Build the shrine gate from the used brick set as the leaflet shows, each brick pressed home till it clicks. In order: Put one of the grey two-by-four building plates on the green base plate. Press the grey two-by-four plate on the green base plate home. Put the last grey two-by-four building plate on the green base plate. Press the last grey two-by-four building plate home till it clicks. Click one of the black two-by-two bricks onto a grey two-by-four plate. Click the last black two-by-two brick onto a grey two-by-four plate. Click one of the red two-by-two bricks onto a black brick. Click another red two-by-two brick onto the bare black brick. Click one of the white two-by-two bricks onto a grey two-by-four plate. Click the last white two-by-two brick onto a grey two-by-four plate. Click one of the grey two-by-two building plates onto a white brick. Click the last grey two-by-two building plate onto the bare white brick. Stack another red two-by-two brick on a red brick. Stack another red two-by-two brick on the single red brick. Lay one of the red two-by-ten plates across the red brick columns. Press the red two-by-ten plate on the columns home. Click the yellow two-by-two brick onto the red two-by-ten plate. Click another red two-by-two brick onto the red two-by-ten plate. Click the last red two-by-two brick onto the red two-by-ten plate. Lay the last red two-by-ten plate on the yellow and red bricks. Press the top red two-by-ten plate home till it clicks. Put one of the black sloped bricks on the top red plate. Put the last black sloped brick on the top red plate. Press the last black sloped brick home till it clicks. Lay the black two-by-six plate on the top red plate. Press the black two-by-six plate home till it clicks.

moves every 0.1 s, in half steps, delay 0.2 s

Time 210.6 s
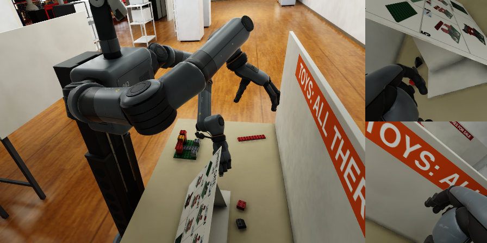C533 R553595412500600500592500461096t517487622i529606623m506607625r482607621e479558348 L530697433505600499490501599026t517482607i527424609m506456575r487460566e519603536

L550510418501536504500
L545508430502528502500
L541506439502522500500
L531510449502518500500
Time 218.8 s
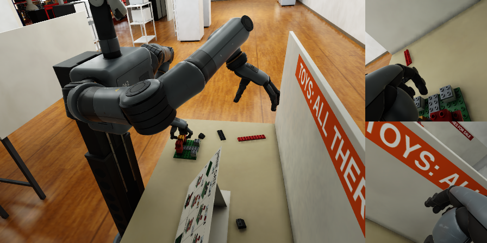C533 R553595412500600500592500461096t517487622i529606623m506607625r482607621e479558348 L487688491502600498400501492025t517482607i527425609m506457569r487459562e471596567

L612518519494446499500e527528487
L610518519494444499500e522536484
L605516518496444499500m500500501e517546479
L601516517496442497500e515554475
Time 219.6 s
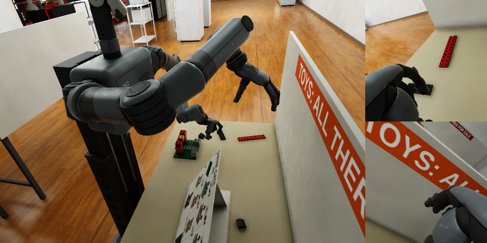C533 R553595412500600500592500461096t517487622i529606623m506607625r482607621e479558348 L532695499507599492435498424025t517483608i527425609m506457575r487460567e480609560

L601516515497444495500e534556444
L603518517497444493500e542552437
L605518516499446494500e549544433
L601516515499452496500
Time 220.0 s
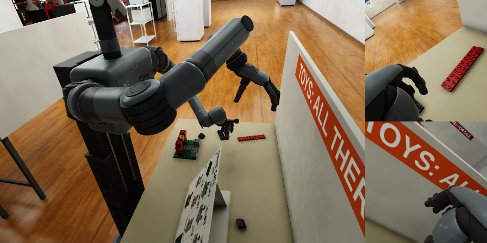C533 R553595412500600500592500461096t517487622i529606623m506607625r482607621e479558348 L554699502514599493471497404025t517483608i527425609m506457575r487460567e486621550

L591514513499460496500
L581514513499466496500
L569514512501472496500
L557514510501478496500
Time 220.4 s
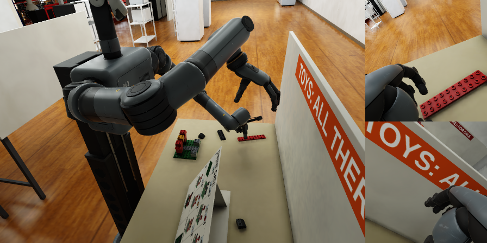C533 R553595412500600500592500461096t517487622i529606623m506607625r482607621e479558348 L574702505518598497505496400025t517483608i527425609m506456575r487460567e497629535

L545516507501484496500
L529518506
L516518503
L506512501
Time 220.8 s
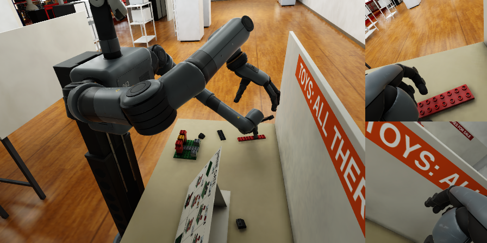C533 R553595412500600500592500461096t517487622i529606623m506607625r482607621e479558348 L586706507520598500520496402025t517483608i527425609m506456575r487460567e505630524

hold
hold
hold
L496508511500498500500
L492516519
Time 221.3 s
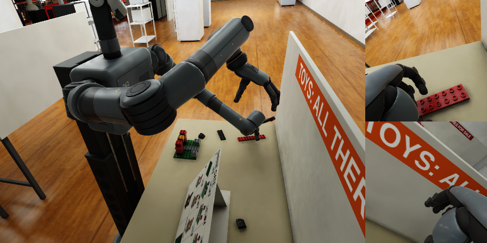C533 R553595412500600500592500461096t517487622i529606623m506607625r482607621e479558348 L587708507521598501520496402025t517483608i527425609m506456575r487460567e507631521

L491522523500498500500
L494524519500498500500t501497500i500503500
L495526513t501498500i500502500m500500499
L497524505i500502500m500499500e503500495
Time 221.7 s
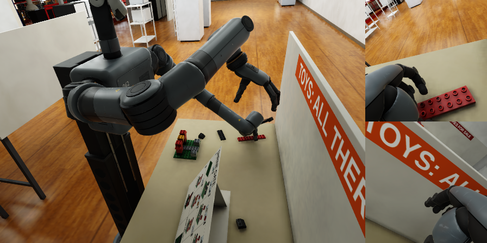C533 R553595412500600500592500461096t517487622i529606623m506607625r482607621e479558348 L586711511521598501521497402025t517483608i527425609m506456575r487460567e506631522

L498518502t500499500i500501500
L500512500t500496499i500504499m500500498r500500498
Lt500501500i500501500m500501500r500501500
Lt500501500i500499501r500500501
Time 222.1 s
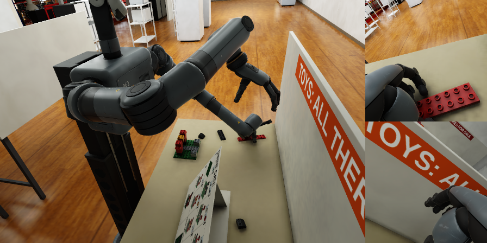C533 R553595412500600500592500461096t517487622i529606623m506607625r482607621e479558348 L586716513521598501522497402022t517480608i526428608m506456575r487460566e506631520

L500504498m500500501r500500501
Lt500496500i500504501
hold
hold
Lt500497500i500504501
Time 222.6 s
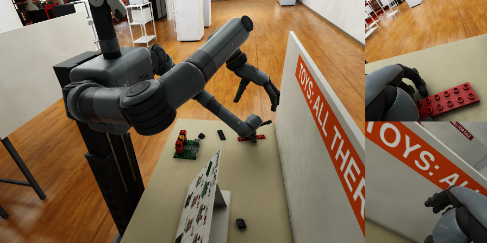C533 R553595412500600500592500461096t517487622i529606623m506607625r482607621e479558348 L586716513521598501522497402020t517479607i526429608m506456575r487460567e506631520

Lt500501500i500501500
Lt500498499i500502499m500500498r500500498
Lt501496499i500504499m500500497r500500497
Li500504499m500500497r500500497
Lt500495499i499506499m500500497r500500497
Lt500495499m500500497r500500497
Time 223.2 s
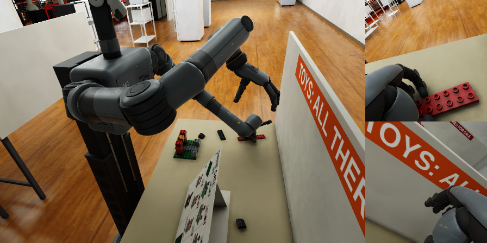C533 R553595412500600500592500461096t517487622i529606623m506607625r482607621e479558348 L586716513521598501522497402015t518476607i526433608m506456573r487460565e506631520

Lm500500497r500500497
Lm500500497r500500497
hold
L498496498m500500497r500499497
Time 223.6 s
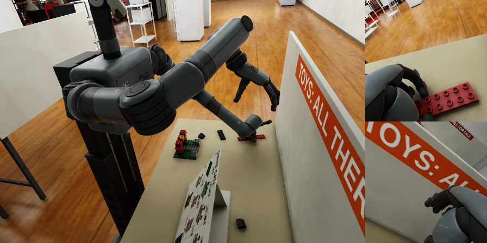C533 R553595412500600500592500461096t517487622i529606623m506607625r482607621e479558348 L586716513521598501522497402014t517475607i526433608m506456569r487460561e506631520

L498482498
L492464498500504500500m500500497
L478450499500512500500t501497499i500504498m500499498r500499499
L451448498500522498500t501498499i500503499
